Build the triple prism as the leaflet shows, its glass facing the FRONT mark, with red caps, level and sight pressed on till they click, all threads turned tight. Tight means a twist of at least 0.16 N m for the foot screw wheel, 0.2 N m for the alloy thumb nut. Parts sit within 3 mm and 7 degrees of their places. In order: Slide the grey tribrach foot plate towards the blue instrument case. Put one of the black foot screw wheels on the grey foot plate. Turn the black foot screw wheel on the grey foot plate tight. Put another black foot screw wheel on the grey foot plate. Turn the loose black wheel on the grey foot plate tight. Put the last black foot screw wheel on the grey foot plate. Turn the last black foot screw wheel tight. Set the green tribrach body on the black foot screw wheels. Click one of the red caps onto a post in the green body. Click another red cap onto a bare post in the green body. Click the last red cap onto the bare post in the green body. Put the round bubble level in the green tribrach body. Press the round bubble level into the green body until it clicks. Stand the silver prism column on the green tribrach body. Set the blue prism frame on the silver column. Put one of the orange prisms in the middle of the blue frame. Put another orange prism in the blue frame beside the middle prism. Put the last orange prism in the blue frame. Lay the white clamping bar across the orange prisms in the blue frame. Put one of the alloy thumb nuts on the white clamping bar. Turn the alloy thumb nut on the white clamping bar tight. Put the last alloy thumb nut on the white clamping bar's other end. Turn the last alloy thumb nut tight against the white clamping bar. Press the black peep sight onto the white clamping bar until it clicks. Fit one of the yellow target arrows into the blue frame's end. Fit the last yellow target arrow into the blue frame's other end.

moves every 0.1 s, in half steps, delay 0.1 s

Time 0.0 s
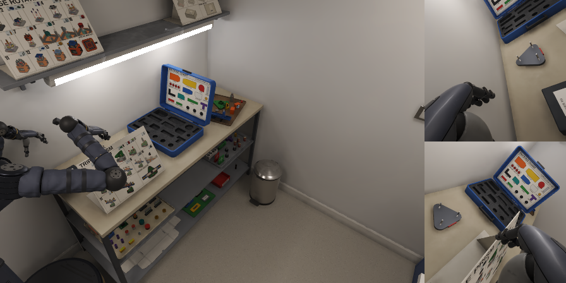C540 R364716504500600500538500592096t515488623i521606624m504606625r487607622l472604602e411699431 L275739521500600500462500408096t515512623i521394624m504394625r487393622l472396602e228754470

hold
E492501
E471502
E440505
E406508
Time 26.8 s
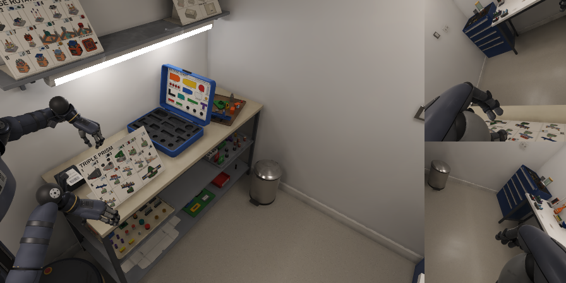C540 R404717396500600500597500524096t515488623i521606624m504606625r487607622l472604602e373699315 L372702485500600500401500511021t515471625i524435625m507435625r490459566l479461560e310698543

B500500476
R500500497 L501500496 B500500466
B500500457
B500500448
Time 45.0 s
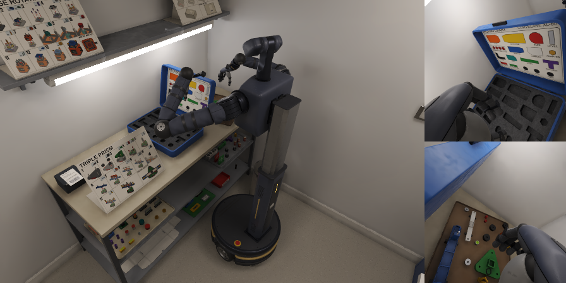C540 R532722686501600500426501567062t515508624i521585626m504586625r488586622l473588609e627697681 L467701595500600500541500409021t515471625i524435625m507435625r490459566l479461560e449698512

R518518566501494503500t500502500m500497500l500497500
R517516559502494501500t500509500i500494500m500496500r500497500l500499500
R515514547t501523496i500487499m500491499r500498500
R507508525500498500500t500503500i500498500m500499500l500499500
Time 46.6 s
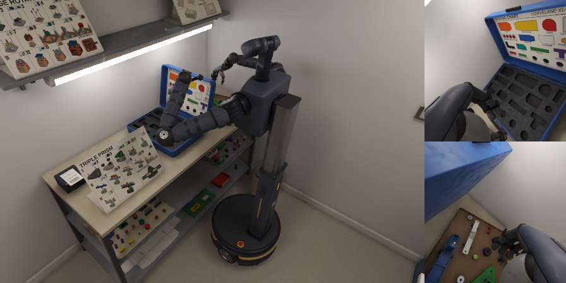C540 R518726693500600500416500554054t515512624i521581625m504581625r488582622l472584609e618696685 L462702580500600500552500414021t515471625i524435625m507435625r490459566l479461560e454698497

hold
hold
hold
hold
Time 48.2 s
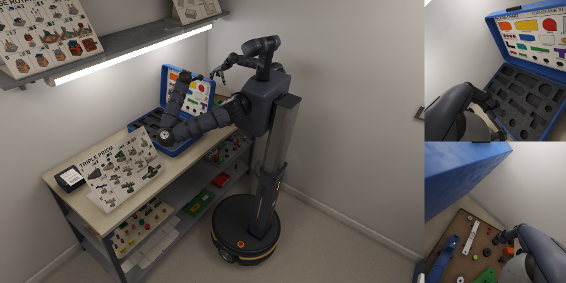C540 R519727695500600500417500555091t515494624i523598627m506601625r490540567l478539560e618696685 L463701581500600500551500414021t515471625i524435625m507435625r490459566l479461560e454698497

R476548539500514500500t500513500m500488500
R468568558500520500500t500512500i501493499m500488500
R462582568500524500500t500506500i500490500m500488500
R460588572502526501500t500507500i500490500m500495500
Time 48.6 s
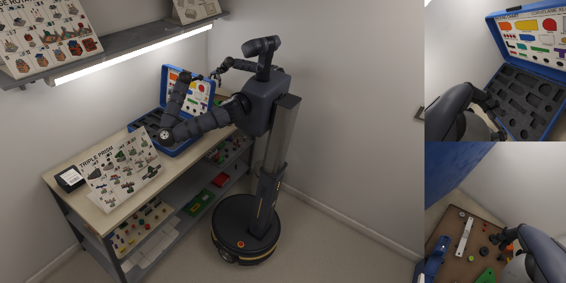C540 R513740706500600499425501566063t515508624i524587626m506585625r490540566l478539560e611702684 L463701581500600500551500414021t515471625i524435625m507435625r490459566l479461560e454698497

R459590573502528501500t500504500i500496500m500496500
R460590572502528501500t500502500i500501500m500499500
R461588570502526501500t500510499i500496499m500493499r500500498l501500498
R463586566502526501500t500502500i500498500m500499500r500500499l501500500
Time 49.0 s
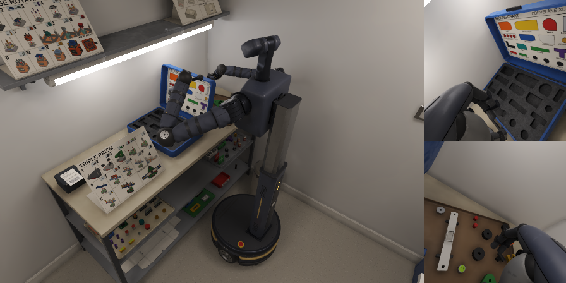C540 R504759721500600499439501579054t515513624i524583626m506581625r490540566l479539559e597710682 L463701581500600500551500414021t515471625i524435625m507435625r490459566l479461560e454698497

R470578559502522501500t500510499i500494499m500495499r500500498l500500498
R475566548502520501500t500496500i500501500m500502500r500500501l500500501
R481556538502518501500
R484550528502516501500m500503501
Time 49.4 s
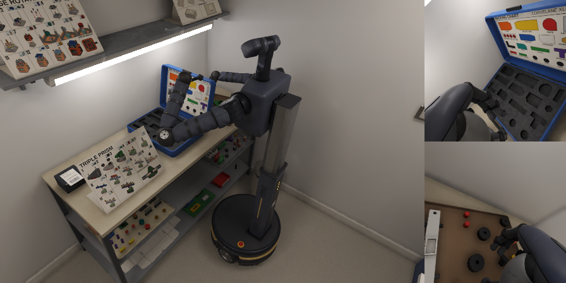C540 R499773731500600499450501587047t515517624i524579625m506579625r490540565l479539559e586713678 L463702582500600500551500414021t515471625i524435625m507435625r490459566l479461560e454698497

R489546519502514501500
R493540512502512501500
R497524505
R499508502
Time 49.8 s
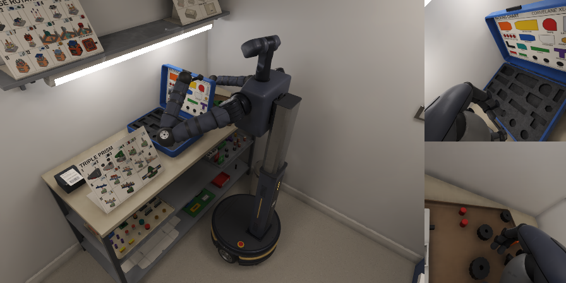C540 R497782735500600499459501591054t515513624i524581625m506581625r490540566l479539560e576715674 L463702582500600500551500414021t515471625i524435625m507435625r490459566l479461560e454698497

hold
hold
R498520499503500499500
R498538499t500501500
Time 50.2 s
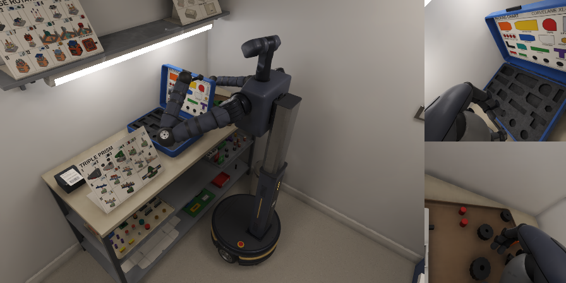C540 R497784735500600500459500591054t515513624i524581625m506581625r490540566l479539560e575716674 L463701581500600500551500414021t515471625i524435625m507435625r490459566l479461560e454698497

R499546497t500506500i500497500m500497499r500500499l500500499
R500542500t500504500m500496500r500501500l501500500
R500528500t500511500i500489500m500489500r500501500
R500508500t500506500i500491500m500492500r500500501l500500501
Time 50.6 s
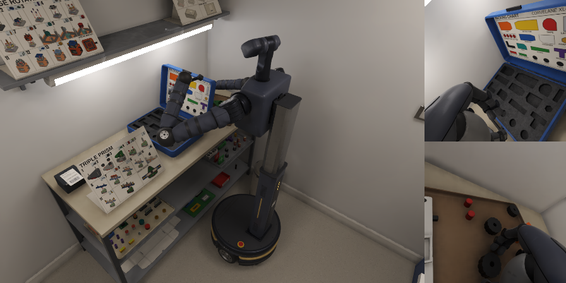C540 R497792735500600500459500591044t515518624i524577625m506577625r490541566l479539559e571718671 L463702582500600500551500414021t515471625i524435625m507435625r490459566l479461560e454698497

Rt501514498i500494499m500495498r500500499l500500499
Rt502528492i499488497m500489496r500500497l500500497
Rt504541483i498481494m500482493
R500498500t504537484r500500497
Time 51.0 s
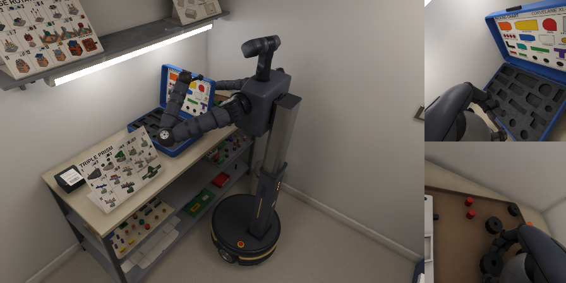C540 R497792735500600501459500591032t515525624i524572625m506573624r490541564l479539558e571718671 L463701581500600500551500414021t515471625i524435625m507435625r490459566l479461560e454698497

R500484500t504538484i497478494m499478492r500500497l501501498
R502464501499498502500t504535485m499479492l501501498
R506434501501496503500t504533487i497480495m499480493r500500497l501501498
R512410500501492503500t503530489i498484496m500485495r500500497l500500498
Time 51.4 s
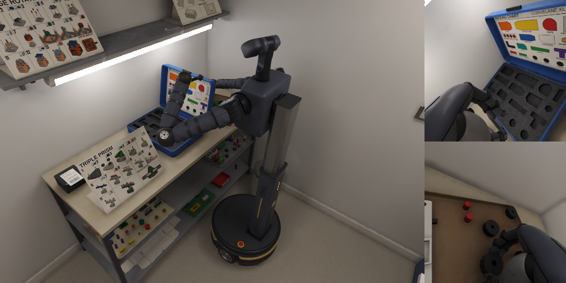C540 R497785735499600501457499591031t515526624i523571625m506572624r490541561l479540555e576716674 L463702582500600500551499414021t515471625i524435625m507435625r490459566l479461560e454698497

R520390497503490504500t503526491i499486497m500487496l500500498
R528380495503492504500t502523493i499488497m500488497r500501497l500500498
R536378493503494502500t502520494m500488497l500501498
R541378488503494502500t502518495i498489498m500489497
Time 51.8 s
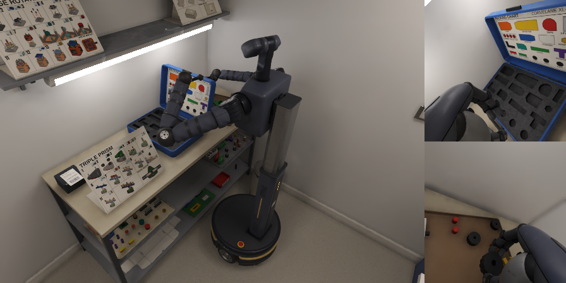C540 R502760734497600504452495588032t515525624i524571625m506572625r490541557l479541552e591709682 L463702582500600500551499414021t515471625i524435625m507435625r490459566l479461560e454698497

R545380484503494502500t502517495i498490498m500490497r500501499l500501499
R548382483503496502500t502518495l500501499
R552384481503498502500t502519495r499501499
R551388478503500502500t502522494i499488497m499488496r499501499
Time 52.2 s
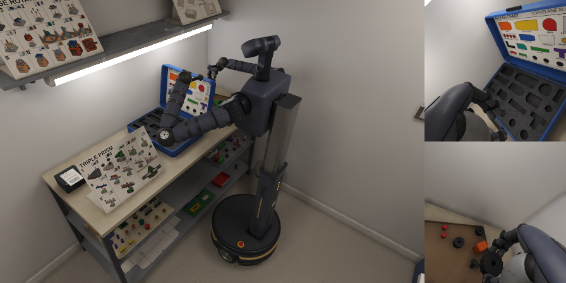C540 R513736731495600508450491586032t515525624i523572625m506572625r490542556l478542551e606699686 L463702582500600500551499414021t515471625i524435625m507435625r490459566l479461560e454698497

R545398477503502504500t502524493i499487497
R539408478503504504500
R537416479503504504500
R537420479500506504500
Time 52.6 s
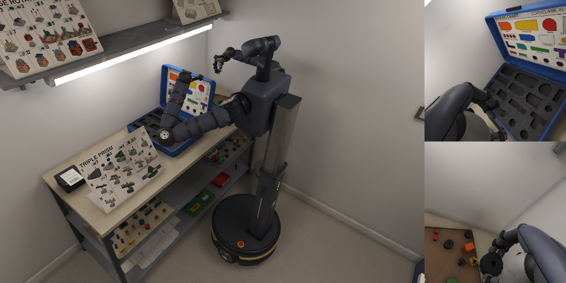C540 R521716726492599511452487587032t515525624i524571625m506572625r490543556l478542551e615691687 L463702581500600500551499414021t515471625i524435625m507435625r490459566l479461560e454698497

R540410477501508507500
R545400472504508509500
R550392468506510510500
R551388466507512513500
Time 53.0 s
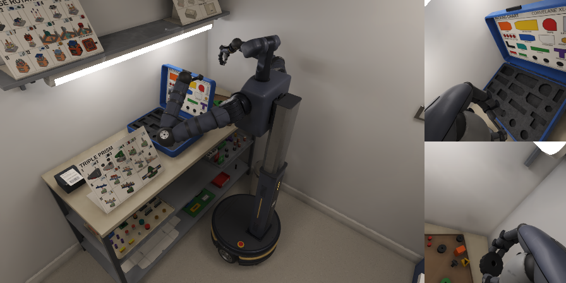C540 R529698721487598513458482589032t515525624i524571625m506572625r490543556l478542551e620686686 L463702582500600499551499414021t515471625i524435625m507435625r490459566l479461560e454698497

R552388465510514515500
R554390464511514517500
R554396464511514517500
R550406464511512518500
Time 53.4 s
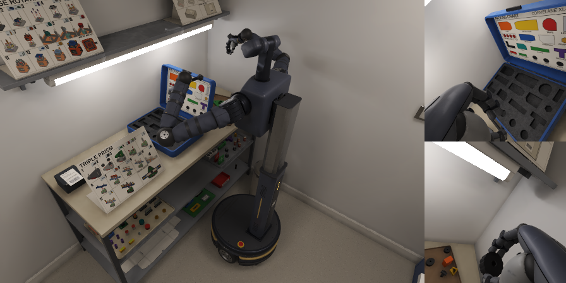C540 R542672713476594524471470591032t515525624i524571625m506572625r490543556l478542551e628678685 L463702581500600500551499414021t515471625i524435625m507435625r490459566l479461560e454698497

R539428471508508514500
R527452481506506510500
R512476491
hold
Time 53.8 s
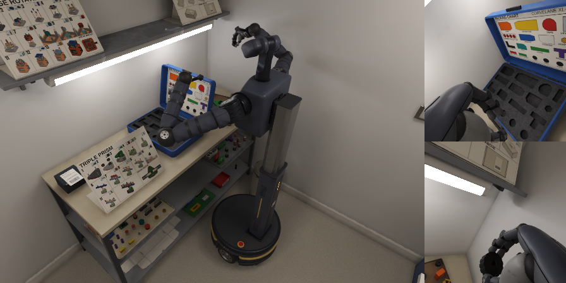C540 R548660709470591530478463590032t515525624i524571625m506572625r490543556l478542551e631675684 L463701581500600500551500414021t515471625i524435625m507435625r490459566l479461560e454698497

hold
hold
E497500
E481498
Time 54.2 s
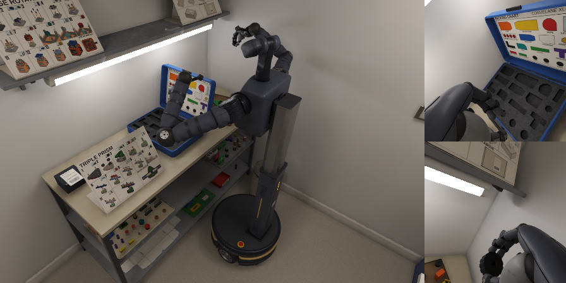C540 R548660709470591529478464591032t515525624i524571625m506572625r490543556l478542551e630675684 L463701582500600500551500414021t515471625i524435625m507435625r490459566l479461560e454698497

E453494
E427490
E416489
E428491
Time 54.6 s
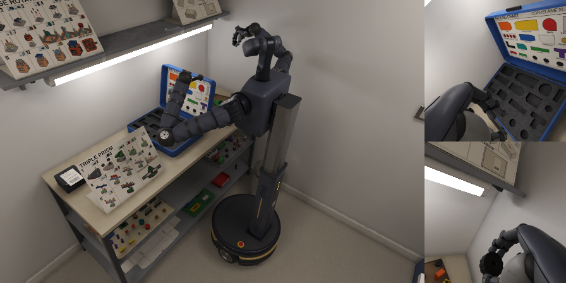C540 R548660709470591529478464591032t515525624i524571625m506572625r490543556l478542551e630675684 L463701581500600500551500414021t515471625i524435625m507435625r490459566l479461560e454698497

hold
hold
hold
hold
